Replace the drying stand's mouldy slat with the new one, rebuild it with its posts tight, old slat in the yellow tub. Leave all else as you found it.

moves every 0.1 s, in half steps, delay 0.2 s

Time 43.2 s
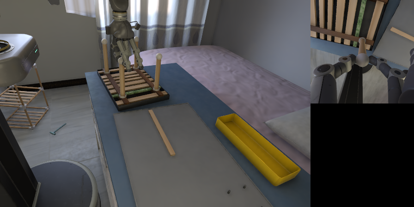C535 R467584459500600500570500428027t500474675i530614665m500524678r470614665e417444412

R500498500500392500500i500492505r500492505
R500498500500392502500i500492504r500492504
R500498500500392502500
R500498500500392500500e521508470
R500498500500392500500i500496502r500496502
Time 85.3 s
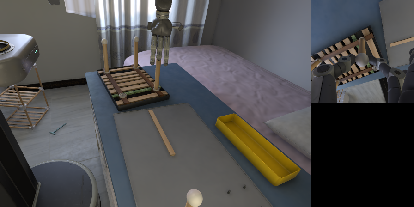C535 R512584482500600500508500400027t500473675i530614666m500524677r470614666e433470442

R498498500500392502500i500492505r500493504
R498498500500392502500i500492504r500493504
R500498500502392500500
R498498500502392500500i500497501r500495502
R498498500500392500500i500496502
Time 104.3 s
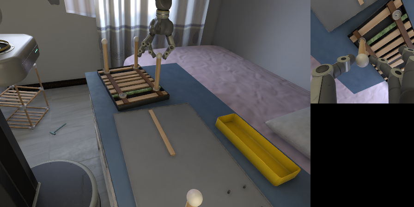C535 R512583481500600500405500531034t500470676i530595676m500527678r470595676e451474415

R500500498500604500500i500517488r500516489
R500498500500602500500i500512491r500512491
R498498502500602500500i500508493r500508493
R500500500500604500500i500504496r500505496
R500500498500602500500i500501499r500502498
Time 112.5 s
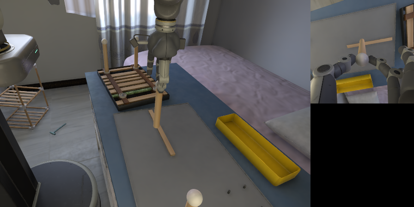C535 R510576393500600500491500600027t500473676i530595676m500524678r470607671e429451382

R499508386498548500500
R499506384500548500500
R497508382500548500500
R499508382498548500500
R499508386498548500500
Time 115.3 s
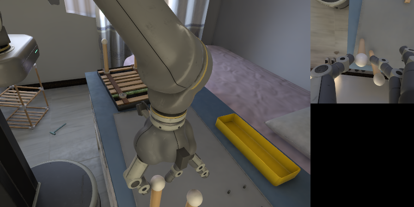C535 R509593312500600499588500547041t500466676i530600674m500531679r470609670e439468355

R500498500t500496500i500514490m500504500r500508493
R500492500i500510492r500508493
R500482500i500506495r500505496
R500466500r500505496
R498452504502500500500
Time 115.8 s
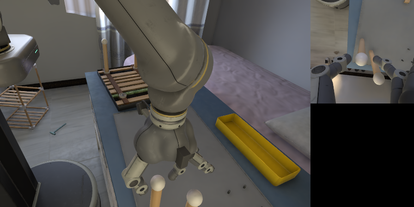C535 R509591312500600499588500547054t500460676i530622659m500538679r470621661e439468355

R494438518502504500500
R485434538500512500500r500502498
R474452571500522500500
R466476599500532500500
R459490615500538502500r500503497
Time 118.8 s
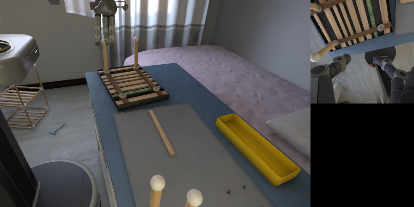C535 R446567488500600499507499400055t500460676i530624657m500538678r470622659e398440422

R459496619502538500500
R462500609502536500500
R470518583502528500500e505532554
R481534556502518500500
R493538528502508500500
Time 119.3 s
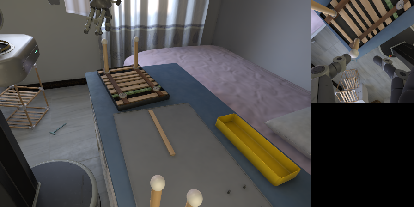C535 R435567520500600499471499404055t500460676i530624657m500538678r470622659e398449441

R498532508
R500518498
R500504498502500500500
hold
hold
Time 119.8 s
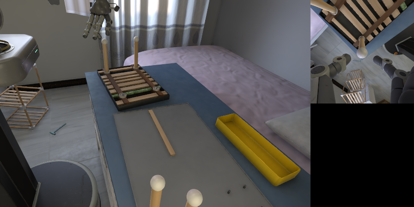C535 R433575525500600500466500406055t500460676i530624657m500538678r470622659e400454448

R500516498t500505500m500494500r500502498
R502530500
R502538500t500505500m500494500
R500536500t500505500m500494500
R500526498t500505500m500494500
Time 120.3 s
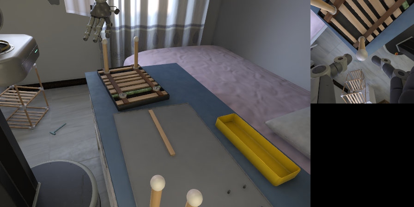C535 R433579525500600500465500406047t500463676i530624657m500533678r470622660e400455449

R500516500t500505500m500494500
R500508500500502500500t500505500m500494500
Rt500505500m500494500
Rt500505500m500499500
Rt500505500
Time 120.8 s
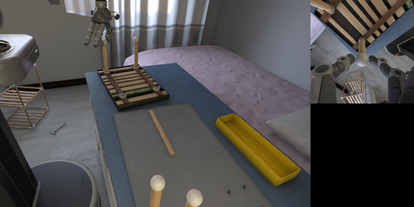C535 R433584525500600500465500406033t500469676i530624657m500526679r470621660e401458452

Rt500505499m500491497
R500498500500496500500t500513495i500495504m500475490r500499500
R500498498500484500500t500522491i500493506m500462483r500496503
R500498500500466500500t500524489i500492506m500460480r500494505
R500498500500434500500t500525489i500492506r500495504
R500498500500406500500i500492506r500496503
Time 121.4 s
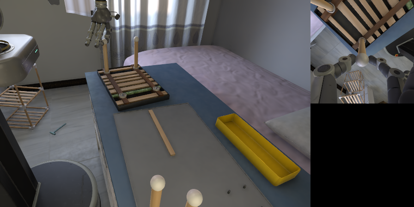C535 R433585525500600500468500405027t500473676i530622659m500523678r470618662e402458452

R500496500500394500500t500524490i500492505r500496503
R500496500502392500500i500492505e534502483
R500496500502392500500i500492505r500498502
R500496500500392500500i500492505
R500496500500392500500i500492505
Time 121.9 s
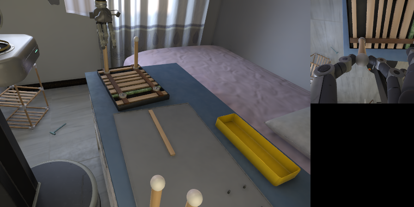C535 R433585525500600499543499410025t500474675i530609669m500523678r470610669e408458449

R500496500500390502500i500493503r500497502
R500496500500390502500i500496502r500496503
R500496500500392500500e532508485
R498496498500394500500i500497501r500500499
R500496498500396502500i500497501r500503498
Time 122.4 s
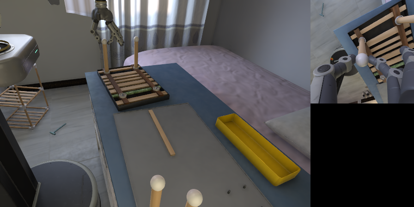C535 R433585525500600500600500502025t500474675i530597675m500523678r470606671e416460446

R500496500500398502500
R498496500500398500500
R498496498500396500500
R500496498498398500500
R500496498498398500500e530516489
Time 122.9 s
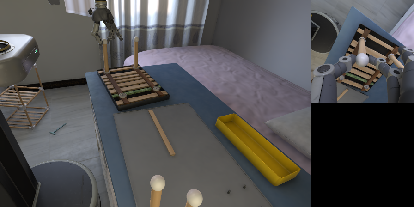C535 R433584526501600500552500586025t500474675i530594676m500523678r470606672e424462442

R500496498500396502500
R500496498500398502500
R498496498498400500500e526518491
R500496500498402498500
R500496498500402500500
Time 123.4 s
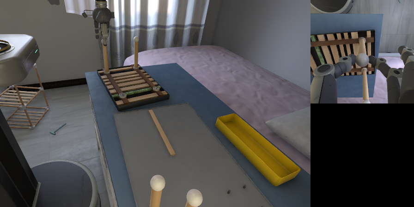C535 R433584525500600500466500594025t500474675i530594676m500523678r470606672e431466439

R500496498500402500500
R500496498500402500500e522516492
R500496498500402500500
R500496500500400500500
R500496500498402498500
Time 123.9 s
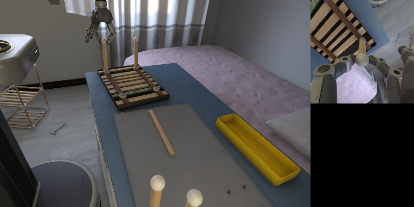C535 R433584525500600500404500527025t500474675i530594676m500523678r470606672e438471437

R500496500500402498500e518518494
R500496498500402500500e542542485
R500496498500428500500e542544485
R500496500500468500500
hold
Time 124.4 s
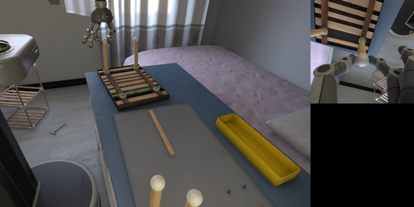C535 R433584525500600500428500430025t500474675i530594676m500523678r470606672e444478435

hold
Rt500517493m500471488r500501499
Rt500505499m500491498
Rt500499500m500501500r500501500
R500498500500508500500t500498500m500502500
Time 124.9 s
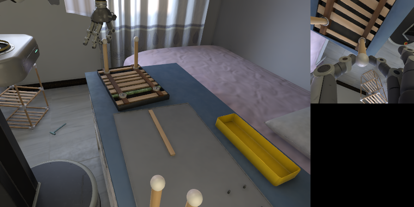C535 R433584525500600500439500421026t500474675i530594676m500523678r470606672e447480434

R500500498500544500500t500497499m500503499e470466509
R498500498500584500500t500496499i500502499m500504499r500503498e436434519
R498498500500602498500t500494500i500515492m500506500r500510493e417426526
R500498500500606498500t500496500i500520489r500513490e413436530
R502498500502606500500t500498501i500520488m500502500r500512491e433456523
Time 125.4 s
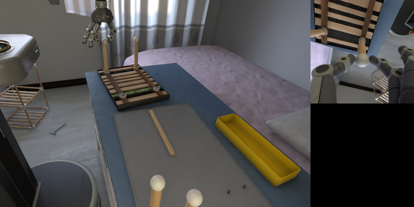C535 R433584525500600499416500446034t500470675i530595676m500527678r470606671e440473436

R502498498502604500500i500515489r500510492
R502498498500604500500i500510492
R500500498500604500500i500506494r500504496
R498500500500602500500i500504497
R498500500500602500500
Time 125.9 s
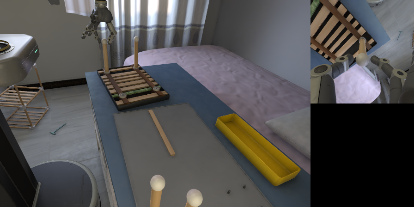C535 R433584525500600500409500543041t500466676i530621660m500531678r470622659e424463442

R500500498500604500500
R500498500500606500500
R500498500500608500500
R500500500500608500500
R500500500500608500500
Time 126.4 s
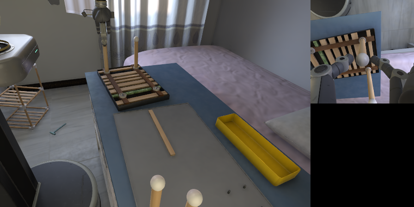C535 R433584525500600500477500597041t500466676i530625657m500531678r470624657e417460445

R500498498502606500500
R500498498502606498500
R500500498500608500500
R498502500500608500500
R500500502500608500500
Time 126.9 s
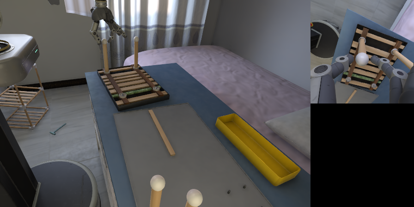C535 R433584525500600500572500569041t500466676i530625657m500531678r470624657e409458448

R500498500500608500500
R500498500500608500500
R500500500500606500500
R500500500500606498500
R500500498500608498500
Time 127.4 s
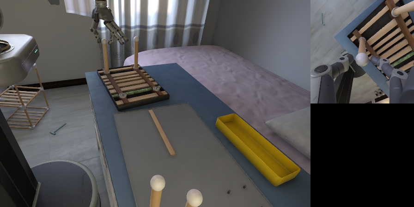C535 R433584525500600500592500462041t500466676i530625657m500531678r470624657e400457452

R498500498500608500500
R500500500500580500500
R500500500500534500500
hold
hold
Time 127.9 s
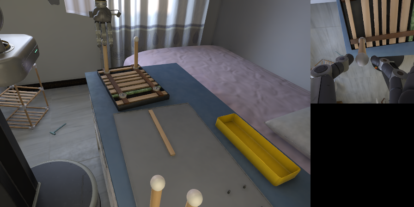C535 R433584525500600500522500403041t500466676i530625657m500531678r470624657e392458456

Rt500501500m500499500
Rt500506500m500495500
R500500500500498500500
Rt500506500m500495500
Rt500506500m500495500
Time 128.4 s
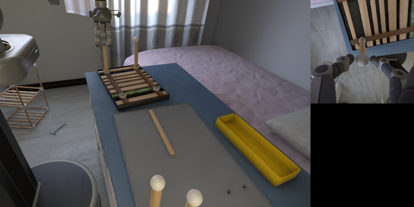C535 R433584525500600500520500402039t500468676i530625657m500530678r470624657e392458456

Rt500501500m500495500
R502498498500492500500t500503499m500496499r500500501
R502500498500454500500t500507497i500496503m500490496r500496504
R500500500500414500500t500512496i500493506m500484494r500493506
R500498500500396500500t500512496i500493506m500484494r500493506
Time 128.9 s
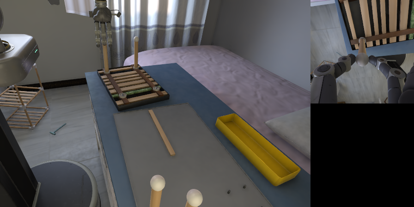C535 R433584525500600500528500404029t500472676i530624657m500525678r470625657e392458456

R500498498500392500500t500512496i500492506m500483494r500492506
R500498498500390500500i500492506r500492506
R500498498500390500500t500512496i500492506r500492506
R500498498500392500500i500492505r500492505
R500498498500392500500i500492505r500492505
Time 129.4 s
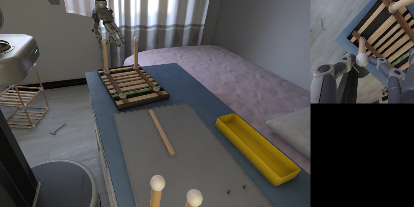C535 R433584525500600500596500472027t500474676i530613667m500524678r470613666e400457452

R500498500500392500500r500492505
R500498500500392500500i500494503r500492504
R500498498500392500500
R500498498498392502500i500495502
R500498500498392502500i500495502r500496502
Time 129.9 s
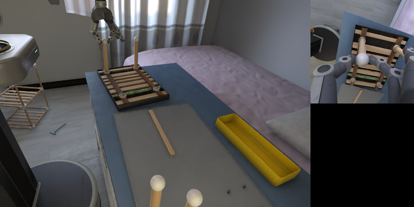C535 R433584525501600500573499569027t500474676i530602673m500524678r470600674e408458448

R500498500500392500500e534508485
R500498498500392500500i500496502r500496501
R500498498500392500500
R500498500500394500500
R500498500500396500500
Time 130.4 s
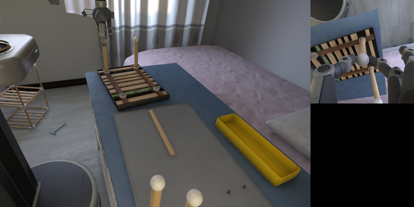C535 R433584525500600500478500597027t500474676i530595676m500524678r470594676e417460445

R500498500500398500500
R500498498498398500500
R500498498498398500500
R500498500500396500500
R500498498500396500500
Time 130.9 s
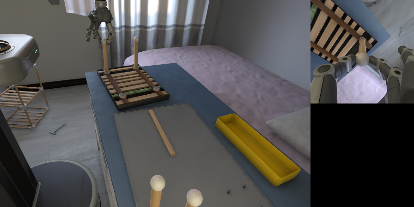C535 R433584525500600500406500534027t500474676i530594677m500524678r470594676e424462442

R500498498500398500500
R498498498498396500500e544528485
R498498498498394500500e571550476
R500498500500422502500e561546477
R500498498500466500500
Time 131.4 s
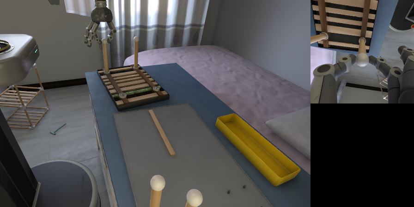C535 R433584525501600500415500447027t500474676i530594677m500524678r470594676e433467439

R500498498500492500500
hold
hold
Rm500484495
Rt500506499m500492498
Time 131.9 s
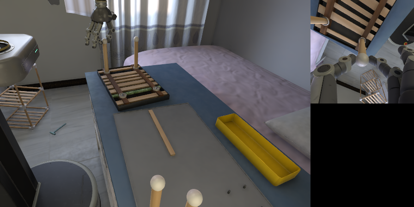C535 R433584525500600500439500421027t500474676i530594677m500524678r470594676e440473436

Rt500499500m500501500
Rt500498500m500501500
R500498500500508500500t500497500m500503500
R498500500500546500500t500497500m500503500e464472511
R498500498500588500500t500496500i500510495m500504500r500510495e425446526
R498496500500604498500i500519490m500504500r500516492e421446528
R500496502500604498500i500519489r500521488
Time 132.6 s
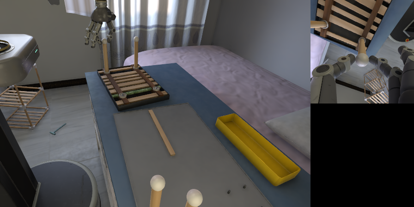C535 R433584525500600500428499431034t500470676i530594677m500527678r470594676e437471437

R504500500500602500500i500515490
R504500498500602500500i500510492r500512491
R500498498500602500500i500509492r500509493
R498498500500602498500i500505496r500507494
R500500500500604498500i500503497
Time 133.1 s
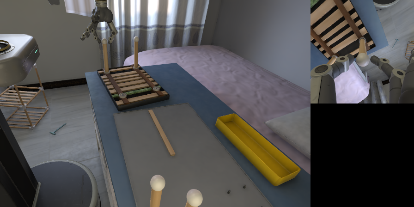C535 R433584525500600499403500523040t500467676i530619662m500531678r470617663e424462442

R500500500500604500500i500503497
R500500498502604500500i500505496r500501499
R500500498502604500500i500503497
R498500500500606500500i500504497
R500498500500608500500i500505496
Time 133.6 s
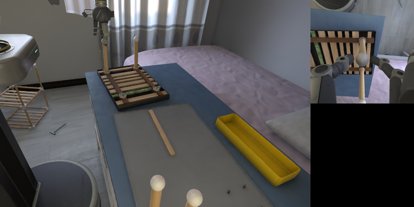C535 R433584525500600500458500591040t500467676i530618663m500531678r470624657e416459445

R500498500500608500500i500504497
R500500498500608500500i500505496
R500500500500608500500
R498500500500608500500
R498500500500608500500
